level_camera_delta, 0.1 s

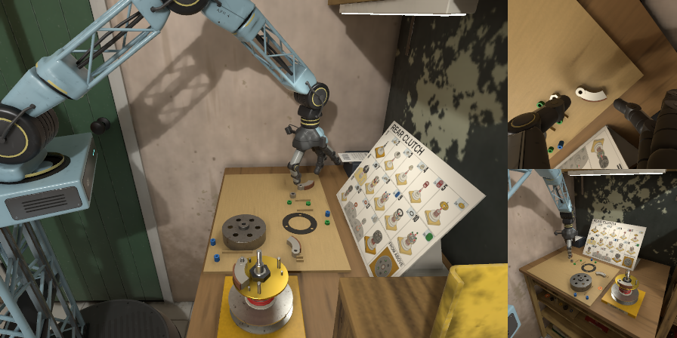R 169 505 933, 1 100 1, 78 -1 62, 76, tips 0 -51 176, 30 123 159, 0 49 178, -30 124 157. Camera 570, -2 46 89, 100 4 0

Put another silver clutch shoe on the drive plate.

R499502500500514500501i500502498m500500500r500500500
